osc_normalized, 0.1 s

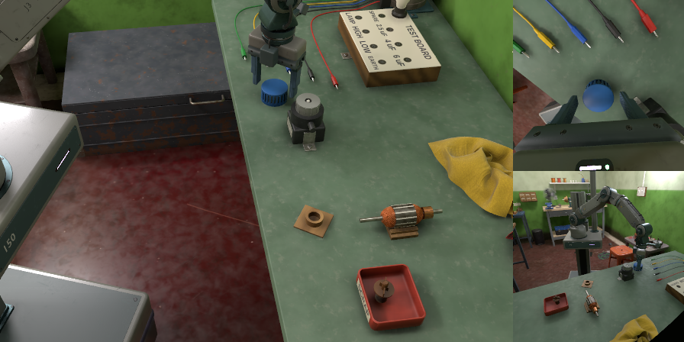R 519 438 39, -1 1 -100, 96 -29 -1, 78. Camera 684 -536 809, -14 67 -73, 98 22 2

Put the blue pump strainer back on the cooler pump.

[0.000, 0.000, -0.015, 0.000, 0.000, 0.000, -0.42]
